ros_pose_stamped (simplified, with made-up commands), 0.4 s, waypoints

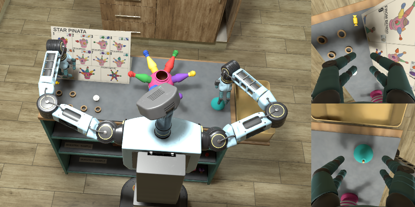R 425 -306 984, 0 0 -100, -100 -8 0, 84, tips 19 -50 131, 19 50 131, -19 49 131, -19 -50 131. L 482 496 1024, 11 -11 -99, 95 -28 14, 30, tips 19 23 131, 19 -23 131, -19 -23 131, -19 23 131. Base. Camera -635 45 2566, 53 -1 -85, 5 -100 4
right_pose: {position: {x: 0.4248, y: -0.3057, z: 0.9845}, orientation: {x: -0.735, y: 0.678, z: -0.001, w: 0.001}}
right_gripper: {position: 0.0837}
right_thumb: {thumb_x: 0.0187, thumb_y: -0.0497, thumb_z: 0.1311}
right_index: {index_x: 0.0186, index_y: 0.0501, index_z: 0.1313}
right_middle: {middle_x: -0.0186, middle_y: 0.0493, middle_z: 0.1310}
right_ring: {ring_x: -0.0186, ring_y: -0.0496, ring_z: 0.1308}
left_pose: {position: {x: 0.4823, y: 0.4964, z: 1.0237}, orientation: {x: 0.799, y: 0.596, z: 0.014, w: 0.076}}
left_gripper: {position: 0.0304}
left_thumb: {thumb_x: 0.0185, thumb_y: 0.0234, thumb_z: 0.1307}
left_index: {index_x: 0.0186, index_y: -0.0232, index_z: 0.1310}
left_middle: {middle_x: -0.0186, middle_y: -0.0227, middle_z: 0.1312}
left_ring: {ring_x: -0.0186, ring_y: 0.0234, ring_z: 0.1308}
base: {forward: 0.0000, left: 0.0000, turn_left: 0.000}

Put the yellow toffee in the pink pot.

right_pose: {position: {x: 0.4249, y: -0.3056, z: 0.9844}, orientation: {x: -0.735, y: 0.678, z: -0.001, w: 0.001}}
right_gripper: {position: 0.0843}
right_thumb: {thumb_x: 0.0187, thumb_y: -0.0500, thumb_z: 0.1315}
right_index: {index_x: 0.0186, index_y: 0.0509, index_z: 0.1306}
right_middle: {middle_x: -0.0186, middle_y: 0.0497, middle_z: 0.1310}
right_ring: {ring_x: -0.0186, ring_y: -0.0500, ring_z: 0.1308}
left_pose: {position: {x: 0.4866, y: 0.5821, z: 0.9342}, orientation: {x: 0.792, y: 0.606, z: 0.047, w: 0.062}}
left_gripper: {position: 0.0311}
left_index: {index_x: 0.0186, index_y: -0.0229, index_z: 0.1309}
left_middle: {middle_x: -0.0186, middle_y: -0.0230, middle_z: 0.1313}
left_ring: {ring_x: -0.0186, ring_y: 0.0230, ring_z: 0.1307}
base: {forward: 0.0000, left: -0.0001, turn_left: 0.000}
